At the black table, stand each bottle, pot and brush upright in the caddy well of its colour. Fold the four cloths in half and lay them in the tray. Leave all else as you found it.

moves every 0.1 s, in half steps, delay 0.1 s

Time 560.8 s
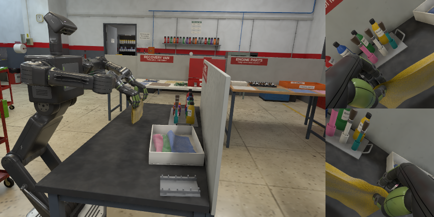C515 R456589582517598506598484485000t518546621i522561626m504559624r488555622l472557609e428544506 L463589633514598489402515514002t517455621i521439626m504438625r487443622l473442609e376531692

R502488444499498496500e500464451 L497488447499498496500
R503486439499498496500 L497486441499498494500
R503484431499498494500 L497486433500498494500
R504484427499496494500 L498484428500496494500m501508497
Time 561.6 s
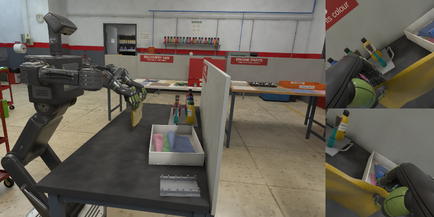C515 R459584554524597506597476490000t518546621i522561626m504559624r488555622l472557609e424535478 L464584605523597489403524510001t517455621i521438626m504438625r487443622l473442609e397546685

R514488426500496492500 L508486428500496494500
R518488427498496492500 L513488429500498492500
R523488430499498494500 L516490432499498494500
R526488431500498494500 L520490435499496494500
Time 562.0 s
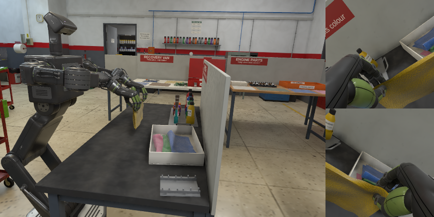C515 R463582538529595506596471493000t518546621i522561626m504559624r488555622l472557609e416533462 L467582589528595489405529508001t517454621i521438626m505438625r487443622l473442609e414554673

R530490432500498494500 L526490433500496492500
R534492433500498492500 L531492434500498492500
R540492438500498492500 L535492437500498492500e542508438
R542494440500498494500 L540492440500498492500
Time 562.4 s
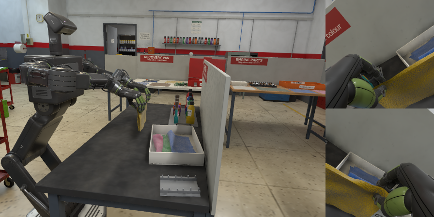C515 R471580524534594507594467494000t518546621i522561626m504559624r488555622l472557609e407533451 L474580575533594490406533506001t517454621i521438626m505438625r487443622l473442609e425560659

R547494441500498492500e467514469 L543492442498498492500
R549494440500498492500e473516476 L545496441498498492500
R547494442500498494500 L545496441498498492500
R549492442500498492500 L547492441500498492500
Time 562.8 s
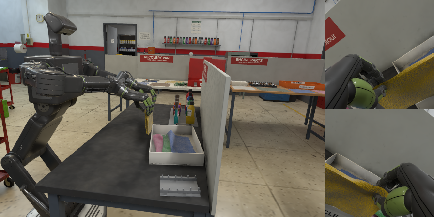C515 R482579511538592507592462496000t518547621i522561626m504559624r488555622l472557609e400535444 L484579562538592490408538504001t517454621i521438626m505438625r487443622l473442609e433561645

R547496442500498492500 L545494443500498492500
R547494442500498492500 L545494443498498492500e519492437
R548494444500498492500 L545494443498498492500
R550494444500498492500 L545494443498498492500
